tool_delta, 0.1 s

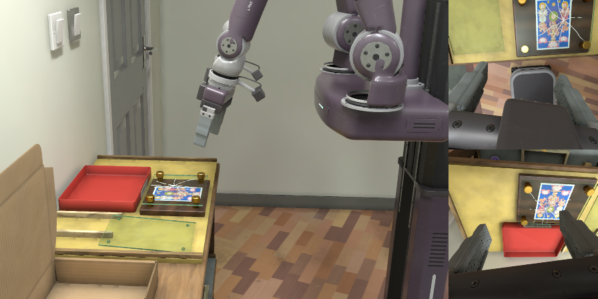R -25 391 1471, -26 96 -6, 22 0 -98, 94. L -35 390 1271, -26 96 7, 28 0 96, 94. Base. Camera 613, 0 32 95, 100 -1 0

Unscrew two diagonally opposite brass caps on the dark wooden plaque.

R500503499500500500500 L498498500500500500500 B500499500
